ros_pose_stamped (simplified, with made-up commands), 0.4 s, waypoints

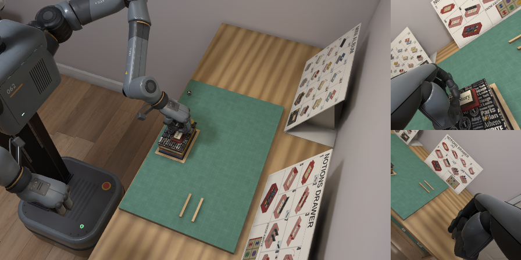R 439 -301 287, 0 0 -100, 99 17 0, 0, tips 23 44 80, 23 47 124, 6 44 75, -13 41 66. L 569 155 101, 4 2 -100, -97 -23 -5, 0, tips 18 -36 108, 24 -51 109, 6 -44 75, -13 -40 67. Base. Camera 920 -566 1205, -22 55 -81, 93 38 0
right_pose: {position: {x: 0.4389, y: -0.3007, z: 0.2870}, orientation: {x: -0.643, y: -0.765, z: 0.001, w: 0.002}}
right_gripper: {position: 0.0000}
right_thumb: {thumb_x: 0.0234, thumb_y: 0.0443, thumb_z: 0.0803}
right_index: {index_x: 0.0235, index_y: 0.0471, index_z: 0.1238}
right_middle: {middle_x: 0.0056, middle_y: 0.0441, middle_z: 0.0752}
right_ring: {ring_x: -0.0131, ring_y: 0.0405, ring_z: 0.0664}
left_pose: {position: {x: 0.5686, y: 0.1549, z: 0.1013}, orientation: {x: -0.783, y: 0.622, z: -0.012, w: 0.019}}
left_gripper: {position: 0.0000}
left_thumb: {thumb_x: 0.0176, thumb_y: -0.0363, thumb_z: 0.1079}
left_index: {index_x: 0.0243, index_y: -0.0508, index_z: 0.1090}
left_middle: {middle_x: 0.0056, middle_y: -0.0442, middle_z: 0.0748}
left_ring: {ring_x: -0.0131, ring_y: -0.0401, ring_z: 0.0665}
base: {forward: 0.0000, left: 0.0000, turn_left: 0.000}

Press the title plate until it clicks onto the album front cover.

right_pose: {position: {x: 0.4390, y: -0.3007, z: 0.2869}, orientation: {x: -0.643, y: -0.765, z: 0.001, w: 0.001}}
right_gripper: {position: 0.0005}
right_thumb: {thumb_x: 0.0234, thumb_y: 0.0446, thumb_z: 0.0800}
right_index: {index_x: 0.0235, index_y: 0.0463, index_z: 0.1239}
right_middle: {middle_x: 0.0056, middle_y: 0.0439, middle_z: 0.0755}
right_ring: {ring_x: -0.0129, ring_y: 0.0405, ring_z: 0.0663}
left_pose: {position: {x: 0.5681, y: 0.1547, z: 0.0927}, orientation: {x: -0.783, y: 0.622, z: -0.008, w: 0.021}}
left_gripper: {position: 0.0001}
left_thumb: {thumb_x: 0.0174, thumb_y: -0.0402, thumb_z: 0.1067}
left_index: {index_x: 0.0243, index_y: -0.0486, index_z: 0.1077}
left_middle: {middle_x: 0.0056, middle_y: -0.0440, middle_z: 0.0743}
left_ring: {ring_x: -0.0131, ring_y: -0.0401, ring_z: 0.0655}
